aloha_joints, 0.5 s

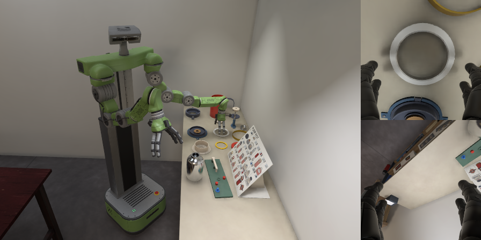R joints 3 22 80 36 118 150 25, 637 -225 433, 41 -2 -91, 0 100 -2, 126, tips 18 -74 147, 18 74 147, -18 74 147, -18 -74 147. L joints 56 30 32 25 147 106 -133, 393 650 50, 0 -2 -100, 72 -69 1, 126, tips 19 83 142, 18 -81 143, -18 -81 143, -18 81 142. Torso joints 721. Base. Camera 1262 -855 1086, -57 65 -49, 74 67 2
[0.972, 0.521, 0.564, 0.434, 2.561, 1.858, -2.325, 1.00, 0.019, 0.083, 0.142, 0.018, -0.081, 0.143, -0.018, -0.081, 0.143, -0.018, 0.081, 0.142, 0.054, 0.384, 1.398, 0.624, 2.068, 2.617, 0.442, 1.00, 0.018, -0.074, 0.147, 0.018, 0.074, 0.147, -0.018, 0.074, 0.147, -0.018, -0.074, 0.147, 0.721, 0.000, 0.000, 0.000]

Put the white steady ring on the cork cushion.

[0.959, 0.667, 0.425, 0.377, 2.598, 1.773, -2.280, 1.00, 0.019, 0.082, 0.142, 0.018, -0.081, 0.143, -0.018, -0.081, 0.143, -0.018, 0.082, 0.142, 0.054, 0.385, 1.398, 0.623, 2.068, 2.617, 0.441, 1.00, 0.018, -0.074, 0.147, 0.018, 0.074, 0.147, -0.018, 0.074, 0.147, -0.018, -0.074, 0.147, 0.721, 0.000, 0.000, 0.000]
